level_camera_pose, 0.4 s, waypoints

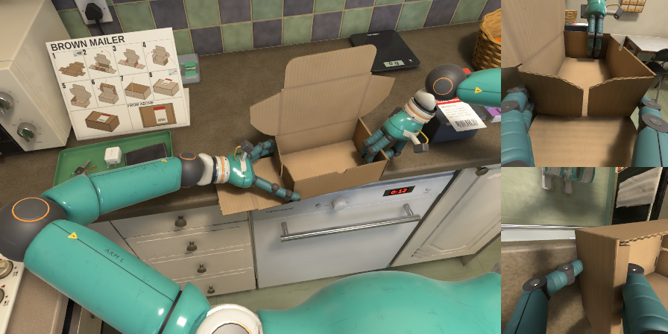R 269 648 517, -43 90 -11, -87 -44 -22, 4, tips 0 -10 143, 12 11 145, -12 12 144. L 49 631 485, 91 35 24, 26 1 -97, 126, tips 0 82 142, 12 -80 144, -12 -79 145. Base. Camera 1617, -4 79 62, 100 5 0
R567662379457590489413456478004t500500500i500500500m500500500 L512658371591535524526501403126t500500500i500500500m500500500 B500500500

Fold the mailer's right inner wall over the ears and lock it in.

R566666379457589488413455479000t500523487i500481490m500484493 L512658372591535524526500403126t500494503i500504502m500505502
